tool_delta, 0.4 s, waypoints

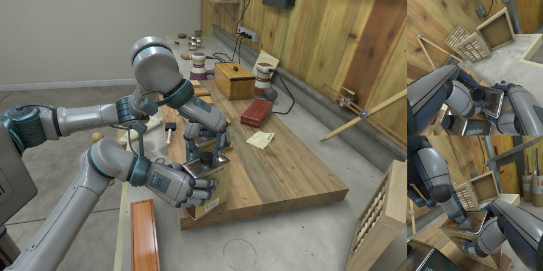R 11 387 402, 66 48 58, 66 -1 -75, 50, tips 15 11 123, 22 75 123, 4 75 124, -12 74 120, -27 72 108. L 17 323 412, 0 100 1, -100 0 8, 26, tips 15 -25 122, 24 -66 123, 6 -66 124, -8 -31 79, -18 -32 70. Camera 557, 1 55 83, 100 -2 0

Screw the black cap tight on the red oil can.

R500500501500500500486t498537487i498476495m500485496r501492499l501496500 L500501501500500546482t503470488i498516495m499515492r500501496l501501496
